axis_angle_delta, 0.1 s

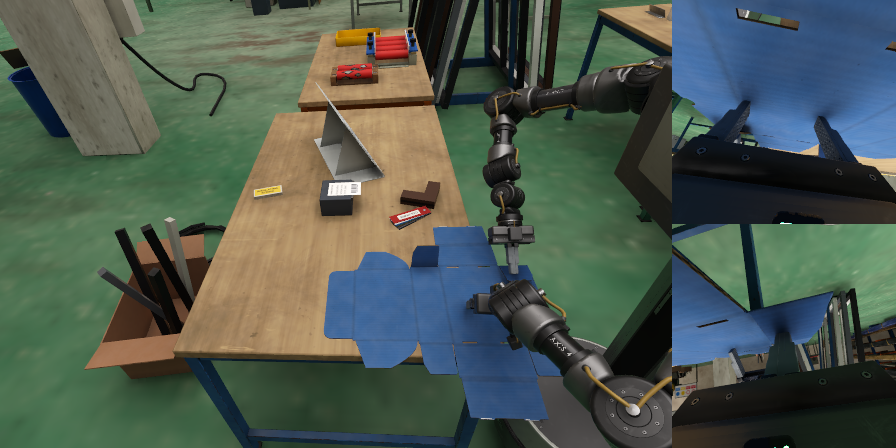R 339 -84 812, 1 78 -63, -100 1 0, 0. L 427 28 798, -4 -57 -82, 100 -6 0, 90. Base. Camera 713 655 1633, 11 -75 -65, -99 -7 -9

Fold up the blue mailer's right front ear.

right position: 0.2 0.1 -0.7; rotation: 0.46 -0.52 -0.72 0.1; gripper: 0.0
left position: -0.1 -0.1 -0.7; rotation: 0.97 -0.02 0.24 0.3
base: 0.0 0.0 0.0
